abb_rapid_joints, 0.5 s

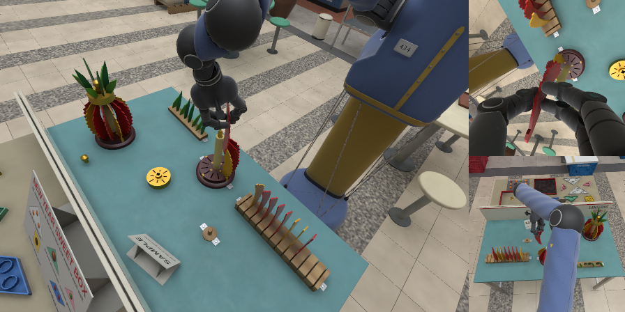R joints 121 20 -144 74 -82 55 160, 817 -308 373, -42 0 -91, 72 -61 -33, 0, tips 0 -20 177, 15 0 170, -15 0 170. Torso joints 796. Base. Camera 1217 11 813, -55 -36 -76, -66 74 13
MoveAbsJ [120.6,19.6,-144.3,73.7,-82.3,55.3,159.6], vmax, fine, tool0;
g_MoveTo 0.0;
Set_thumb [0.0,-20.1,177.3];
Set_index [15.2,0.5,170.3];
Set_middle [-15.2,0.4,169.7];
Set_torso [795.6];
Set_base [0.0,0.0,0.0];

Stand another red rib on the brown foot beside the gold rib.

MoveAbsJ [112.3,22.8,-141.3,74.5,-75.1,48.2,167.2], vmax, fine, tool0;
Set_thumb [0.0,-9.3,173.5];
Set_index [15.2,-6.9,166.0];
Set_middle [-15.2,-7.1,165.3];
Set_torso [794.8];
Set_base [0.0,-0.1,0.0];
